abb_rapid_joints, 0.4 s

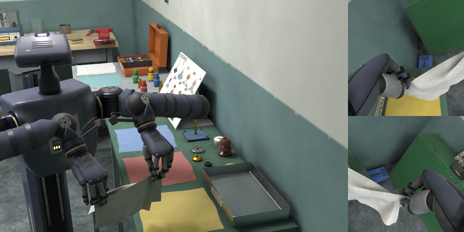R joints 105 41 -86 121 69 -85 83, 501 -94 182, 2 8 -100, 100 -1 2, 0, tips 14 41 123, 22 54 127, 6 58 127, -12 46 119, -27 49 109. L joints 89 38 -69 121 63 -97 77, 501 92 181, 2 -8 -100, -100 0 -2, 0, tips 13 -45 122, 22 -52 126, 4 -54 126, -11 -45 119, -28 -49 110. Torso joints 617. Base. Camera 1437 -610 843, -71 60 -37, 65 76 -2
T_ROB_R: MoveAbsJ [105.1,40.9,-86.4,120.7,69.4,-85.2,82.6], vmax, fine, tool0;
T_ROB_R: g_MoveTo 0.2;
T_ROB_R: Set_thumb [13.7,40.5,123.3];
T_ROB_R: Set_index [21.7,53.6,126.6];
T_ROB_R: Set_middle [5.5,57.8,127.1];
T_ROB_R: Set_ring [-12.0,46.4,118.8];
T_ROB_R: Set_little [-27.2,48.7,109.0];
T_ROB_L: MoveAbsJ [89.5,38.1,-68.8,120.5,62.7,-96.6,77.0], vmax, fine, tool0;
T_ROB_L: g_MoveTo 0.0;
T_ROB_L: Set_thumb [12.9,-44.8,121.6];
T_ROB_L: Set_index [22.1,-51.8,126.1];
T_ROB_L: Set_middle [4.1,-54.0,125.9];
T_ROB_L: Set_ring [-11.1,-45.2,118.8];
T_ROB_L: Set_little [-28.0,-49.3,109.7];
Set_torso [617.1];
Set_base [0.0,0.0,0.0];

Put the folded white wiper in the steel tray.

T_ROB_R: MoveAbsJ [105.3,41.1,-86.3,121.2,69.5,-85.5,82.9], vmax, fine, tool0;
T_ROB_R: g_MoveTo 0.0;
T_ROB_R: Set_thumb [21.8,80.5,99.5];
T_ROB_R: Set_index [18.1,24.4,111.8];
T_ROB_R: Set_middle [5.0,41.0,118.4];
T_ROB_R: Set_ring [-11.9,46.2,118.7];
T_ROB_R: Set_little [-27.1,48.7,109.0];
T_ROB_L: MoveAbsJ [89.7,38.1,-68.6,121.1,62.9,-97.0,77.3], vmax, fine, tool0;
T_ROB_L: Set_thumb [20.7,-78.5,100.9];
T_ROB_L: Set_index [17.9,-23.8,111.4];
T_ROB_L: Set_middle [5.3,-40.3,118.9];
T_ROB_L: Set_little [-27.5,-50.0,109.7];
Set_base [76.2,0.0,0.0];
